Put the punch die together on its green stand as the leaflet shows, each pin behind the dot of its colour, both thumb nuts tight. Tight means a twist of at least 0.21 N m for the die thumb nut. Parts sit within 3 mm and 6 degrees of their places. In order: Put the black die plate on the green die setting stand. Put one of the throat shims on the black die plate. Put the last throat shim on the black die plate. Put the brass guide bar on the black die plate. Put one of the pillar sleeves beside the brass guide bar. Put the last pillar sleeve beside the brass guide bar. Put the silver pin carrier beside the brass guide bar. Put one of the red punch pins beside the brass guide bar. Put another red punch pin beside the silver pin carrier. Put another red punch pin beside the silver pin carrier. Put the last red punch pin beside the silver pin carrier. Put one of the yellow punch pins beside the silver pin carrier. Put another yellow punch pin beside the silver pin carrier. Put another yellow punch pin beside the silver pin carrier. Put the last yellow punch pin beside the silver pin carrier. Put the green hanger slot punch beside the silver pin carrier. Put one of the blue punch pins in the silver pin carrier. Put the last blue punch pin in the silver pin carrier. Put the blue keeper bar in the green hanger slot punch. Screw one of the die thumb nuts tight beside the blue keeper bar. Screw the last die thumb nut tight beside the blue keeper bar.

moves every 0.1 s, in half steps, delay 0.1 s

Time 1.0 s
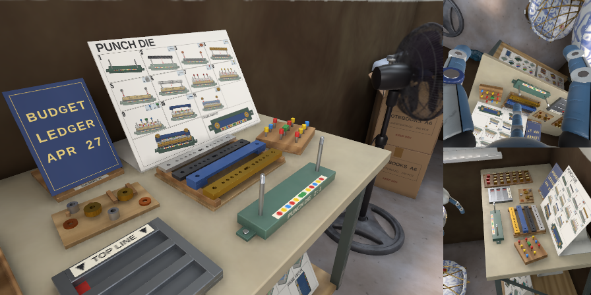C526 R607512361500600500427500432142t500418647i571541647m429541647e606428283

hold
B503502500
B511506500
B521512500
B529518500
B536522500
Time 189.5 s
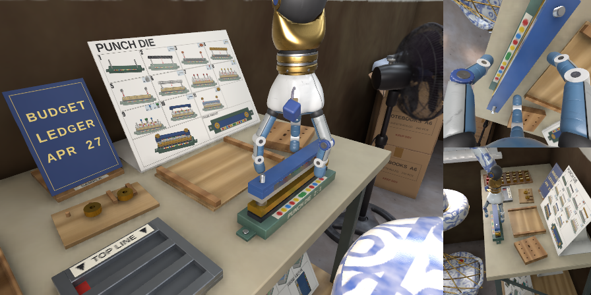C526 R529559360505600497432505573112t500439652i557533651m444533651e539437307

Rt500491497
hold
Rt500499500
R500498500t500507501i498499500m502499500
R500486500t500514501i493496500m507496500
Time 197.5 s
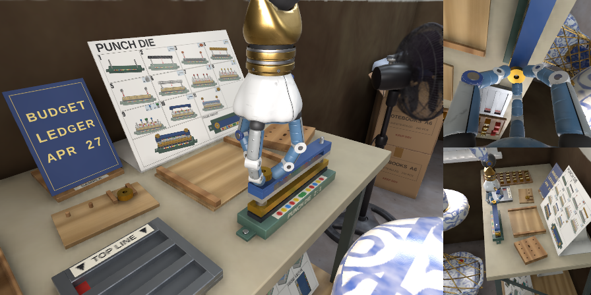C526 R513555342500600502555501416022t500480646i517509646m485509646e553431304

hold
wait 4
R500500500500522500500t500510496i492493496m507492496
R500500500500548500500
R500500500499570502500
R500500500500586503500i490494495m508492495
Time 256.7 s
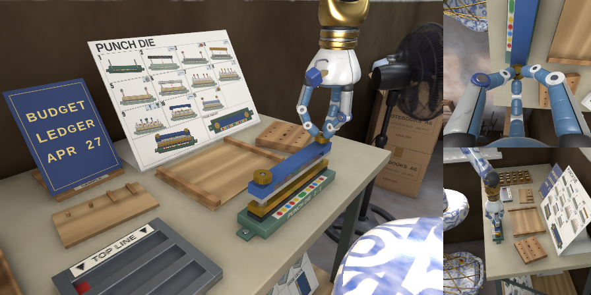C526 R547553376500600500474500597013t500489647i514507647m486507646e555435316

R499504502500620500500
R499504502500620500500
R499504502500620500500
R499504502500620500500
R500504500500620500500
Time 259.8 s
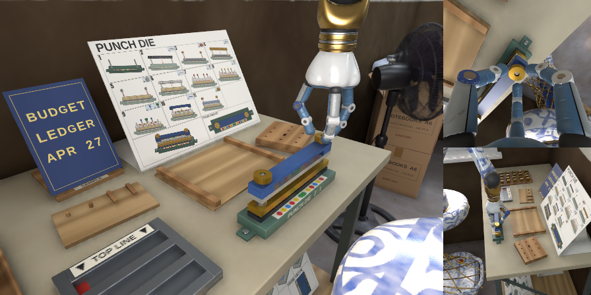C526 R547553376500600500585500448033t500475647i521512647m479512647e538439314

R500498500502380501500
R500498500500382500500
R500500500500382500500
R500500500499382502500
R500498500499382502500
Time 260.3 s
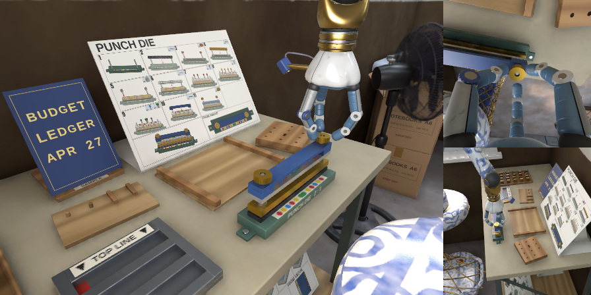C526 R547553376500600500585500553033t500476647i521512646m479512647e547436315

R500498500500382500500
R500500500500382500500
R500500500500380500500
R500500500499382502500
R500500500499382502500
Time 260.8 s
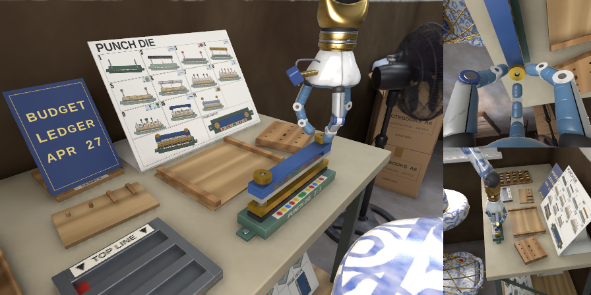C526 R547553376500600500490500599033t500476647i521512646m479512647e553435316

R502500501500382500500
R500500500500380500500
R500500500500380500500
R499500502500380500500
R500498500500382500500
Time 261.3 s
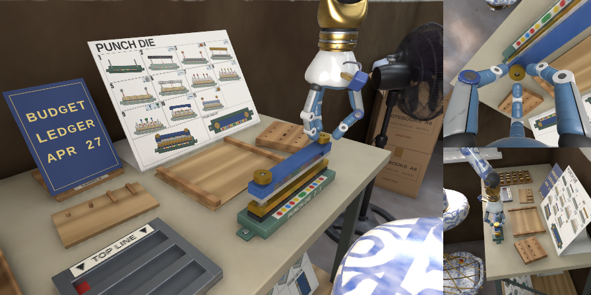C526 R547553376500600500406500535033t500476647i521512646m479512647e559435318

R500498500500382500500
R500500500500380500500
R500500500500380500500
R500500500500382500500
R500500500500380500500
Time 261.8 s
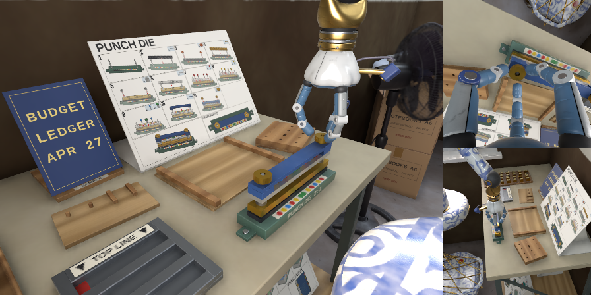C526 R547553376500600500426500432033t500476647i521512646m479512647e563435319

R500500500499382502500
R500500500500402500500
R500500500502426501500
R500500500500458500500
R500500500500486500500
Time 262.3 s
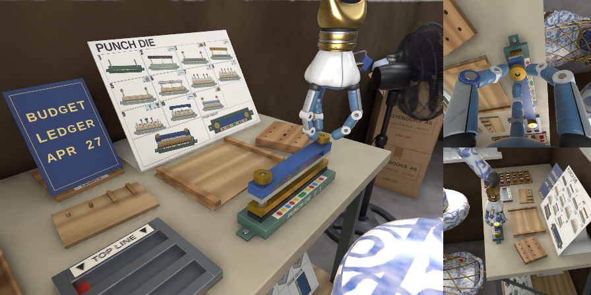C526 R547553376500600500505500400033t500476647i521512646m479512647e567435320

hold
hold
R500498500500504500500t500503500i498499500m502498500
R500498500500512500500t500505500i497498500m504497500
R500500500500532500500t500505500i497498500m504497500
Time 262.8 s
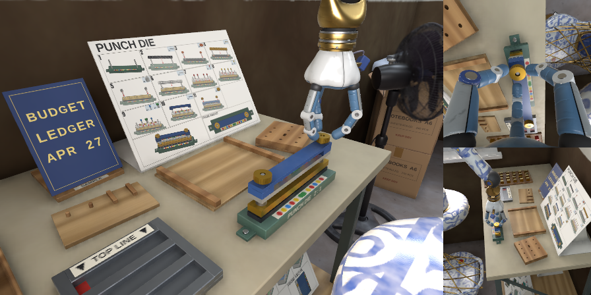C526 R547553376500600500506500400030t500477647i520512646m480511647e568435320

R500500500500556500500t500505500i496498500m505498500
R500500500500586500500t500505500i496498500m505498500
R500500500500608500500t500505500m505498500
R500500500500618500500t500499500i496498500m505497500
R500500500500620500500t500502499i498499499m503497498
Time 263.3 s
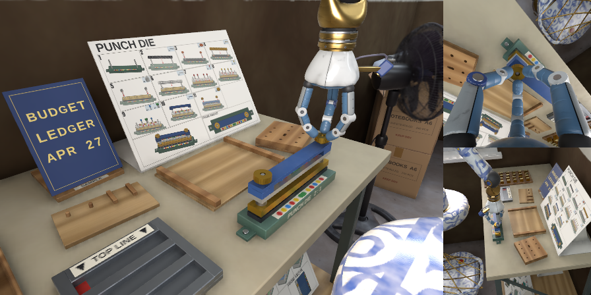C526 R547553376500600500439500421017t500485647i516509646m487509647e565435319

R503502500500618500500t500507497i492496496m508493495
R503502500500620500500t500509497i492496496m508493495
R503502500499620502500t500507497i492496496m508493495
R501502498497620500500t500508496i491495495m510492494
R500502500498618499500t500508496i490494495
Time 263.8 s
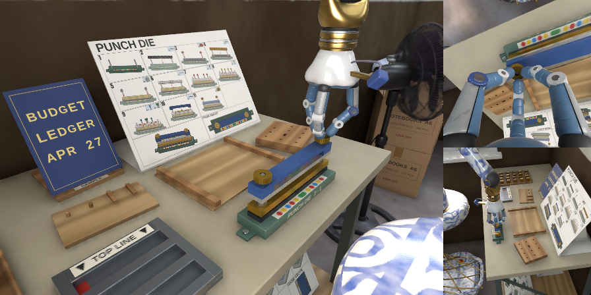C526 R547553376499600500402499520013t500487646i513508646m489509646e561435318

R500502500498620499500t500509496i489493494m512491493
R501502498500620500500t500510495i488493493m513490492
R500502497500620500500t500511494i487492492m514490491e474502495
R500502497500618500500t500512494i486492492m515489491
R498502499500618500500
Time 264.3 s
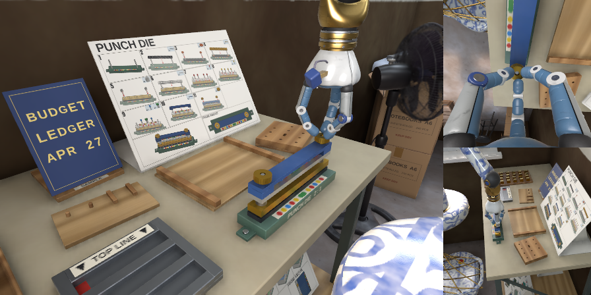C526 R547553376500600500474500597013t500487646i513508646m489509646e555435317

R498502499500622500500
R498502499499620502500
R498502499499620502500
R498502499500620500500
R497504500500620500500
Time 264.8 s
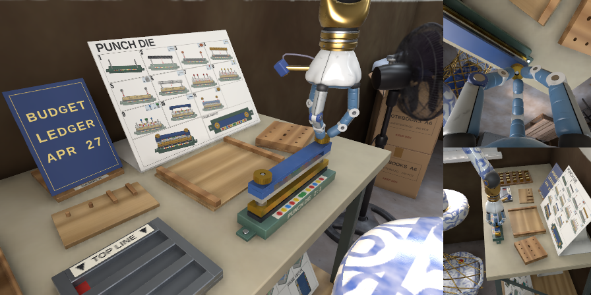C526 R547553376500600500575500566013t500486646i513508646m489509646e549436316

R497504500500620500500
R499504502500620500500
R499504502500620500500
R499504502500620500500
R499504502500618500500
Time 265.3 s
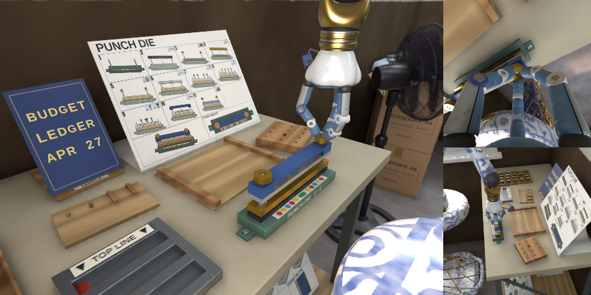C526 R547553376499600500592500461013t500487646i513508646m489509646e542438314

R499504502500620500500
R500504500498618499500
R502504501500600497500e454522495
R502504501501574498500
R502504501501542498500
